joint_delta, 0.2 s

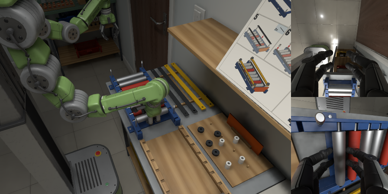R joints 16 0 9 94 150 138 28, 437 -205 51, 1 37 -93, 1 93 37, 32, tips 18 -24 146, 18 23 147, -18 24 147, -18 -24 146. L joints 32 -5 51 69 67 -156 -145, 442 421 170, 0 0 -100, 100 0 0, 33, tips 18 25 147, 18 -25 147, -18 -25 147, -18 25 147. Torso joints 813. Base. Camera 190 -835 799, 25 69 -68, 92 -39 -5

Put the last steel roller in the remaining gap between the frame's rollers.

R506498517504471539473501t500500500i500502500m500502500r500500500 L500500500500500500500501i500500500m500500500r500500500 B500500500
